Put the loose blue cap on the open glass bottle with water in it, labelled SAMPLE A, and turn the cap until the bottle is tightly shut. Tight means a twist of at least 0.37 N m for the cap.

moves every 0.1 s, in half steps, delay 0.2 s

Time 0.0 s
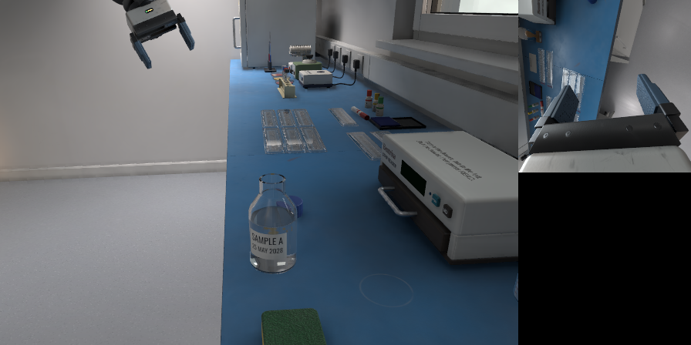C522 R451526478546582467415532459094e300464407

hold
R503500497507496504500
R507500496516490510500
R521502484529482516500
R539506465540478522500
R561506442543476522500
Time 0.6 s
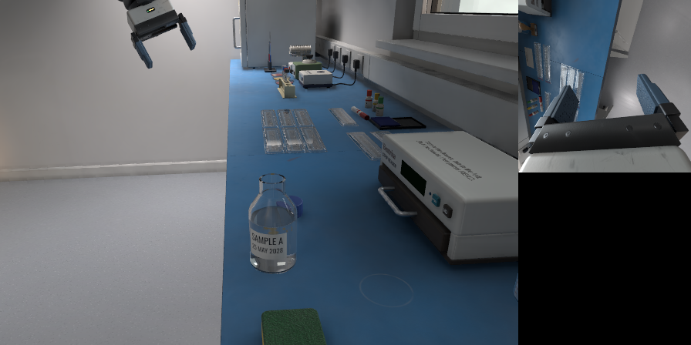C522 R453526477544587476415531457094e300463406

R577508425537474519500e545506471
R587510412521472509500e553514476
R591518407501470501480e558516483
R590518406490468496500e560518486
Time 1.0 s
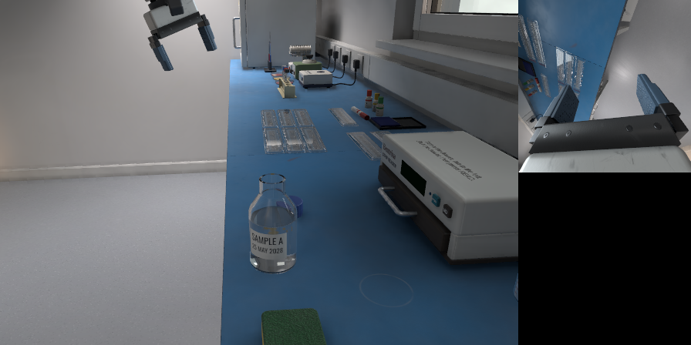C522 R466527464532594508419531450094e306462400

R590526406486468495500e562522487
R590532406484466493500e563524486
R588540407481464493500e566528486
R584550412483464495500e566532486
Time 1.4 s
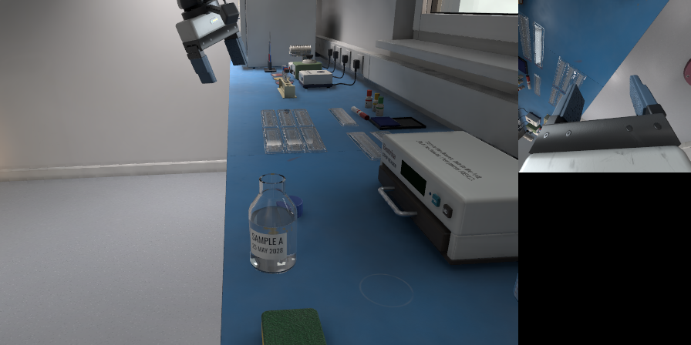C522 R486532444532594510434529430074e319466397

R580562416483466495500e568536484
R574576422483468500500e572540485
R565588432485470507500e578546488
R548598446486472517500e582550492
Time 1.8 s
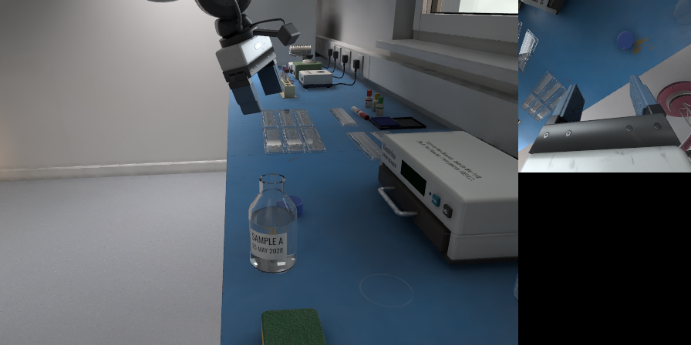C522 R504543426532594506456521413074e334473394

R530602460488476527500
R515588476491482530500
R504568490494488530500
R498542496495494526500
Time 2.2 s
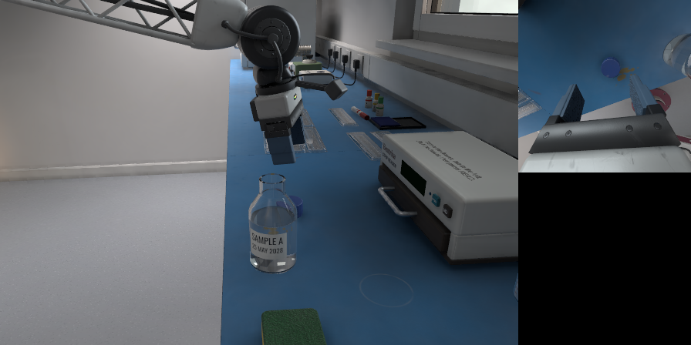C522 R513564415517599503472507404074e351483392

R497524497498498517500
R500508500500500508500
R500504500
R500500500499500501500
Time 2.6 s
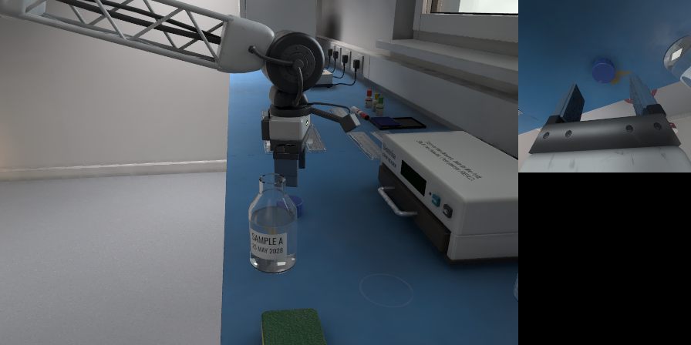C522 R513572414501600500476500403074e361488393

hold
hold
R500508500
R499520501500500500490
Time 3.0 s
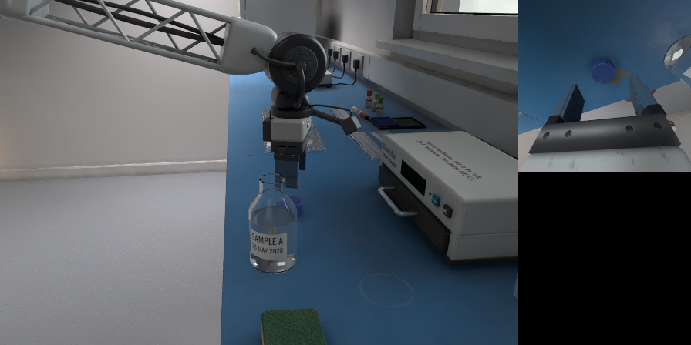C522 R513573414500600500476500403074e362489393

R497540503
R499556504
R497562503e506526503
R499554501e504526501
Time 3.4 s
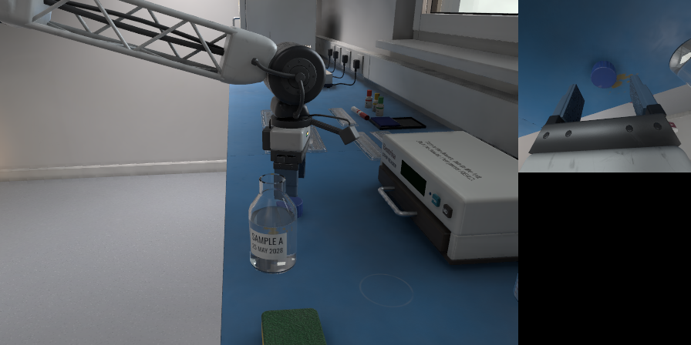C522 R513578414500600500476500403074e362490393

R500540500
R500526500
R500514500
hold
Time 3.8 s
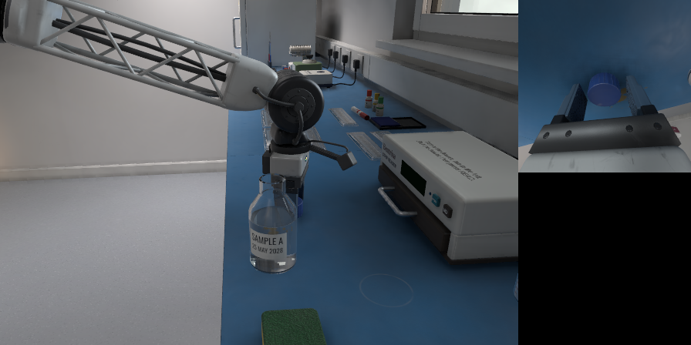C522 R512589414500600500476500403064e364495393

R500502500501498499460
R500500500501498499460
R500500500500500500460
hold
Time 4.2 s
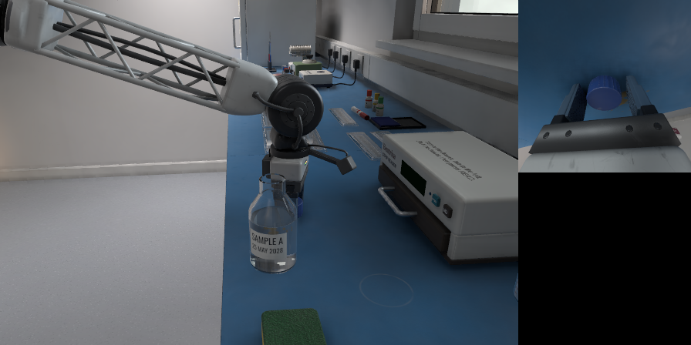C522 R512590414500600500476500403064e364495393

R500500500500500500460
R500500500500500500460
R500500500500500500490
R500500500500500500490
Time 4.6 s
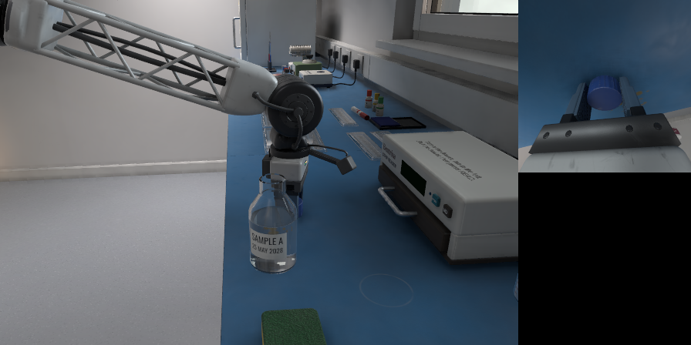C522 R512590415500600500476500403045e364495393

R500500500500500500490
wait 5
R500494500
R500482500
R500456500
R500430500500498500500
R498404496
R498386490500498500500e479464493
